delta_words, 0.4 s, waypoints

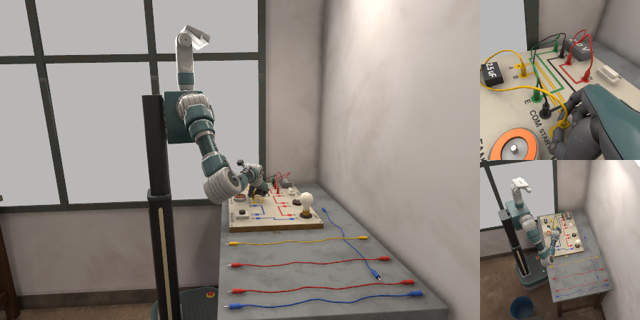R 56 479 1305, -31 89 34, 73 -1 69, 2, tips 18 35 107, 19 57 108, 6 45 62, -10 43 56, -22 42 51. Base. Camera 1323, 0 22 98, 100 2 0

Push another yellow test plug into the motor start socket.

R left 1 down 10 near 2 tipaway 0 close 2t502524483i505478483m500500500r500500500l501500500 B500500500
